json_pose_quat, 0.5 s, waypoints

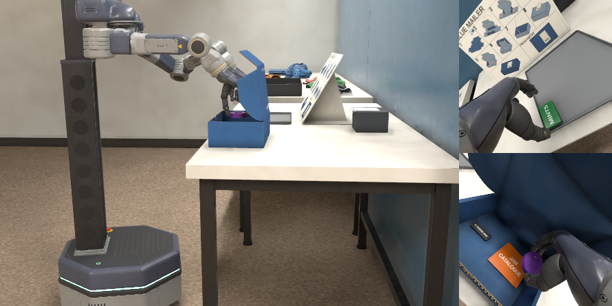R 433 -540 883, 1 0 -100, 100 -1 1, 43, tips 15 17 124, 24 75 126, 6 76 125, -10 42 56, -22 42 51. L 550 83 858, 0 0 -100, -96 26 0, 76, tips 15 -1 125, 23 -92 126, 6 -92 125, -10 -40 66, -21 -39 60. Base. Camera 199 -2081 1090, 13 97 -21, 99 -14 -1
{"right": {"position": [0.433, -0.540, 0.883], "rotation": [0.002, 0.712, 0.702, 0.003], "gripper": 0.043, "thumb": [0.015, 0.017, 0.124], "index": [0.024, 0.075, 0.126], "middle": [0.006, 0.076, 0.125], "ring": [-0.010, 0.042, 0.056], "little": [-0.022, 0.042, 0.051]}, "left": {"position": [0.550, 0.083, 0.858], "rotation": [0.001, 0.607, -0.795, -0.001], "gripper": 0.076, "thumb": [0.015, -0.001, 0.125], "index": [0.023, -0.092, 0.126], "middle": [0.006, -0.092, 0.125], "ring": [-0.010, -0.040, 0.066], "little": [-0.021, -0.039, 0.060]}, "base": [0.000, 0.000, 0.000]}

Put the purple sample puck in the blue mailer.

{"right": {"position": [0.434, -0.538, 0.829], "rotation": [-0.001, 0.714, 0.700, -0.001], "gripper": 0.028, "thumb": [0.016, 0.034, 0.122], "index": [0.023, 0.065, 0.124], "middle": [0.006, 0.067, 0.123], "ring": [-0.011, 0.043, 0.056], "little": [-0.021, 0.041, 0.051]}, "left": {"position": [0.550, 0.082, 0.858], "middle": [0.006, -0.093, 0.125]}}
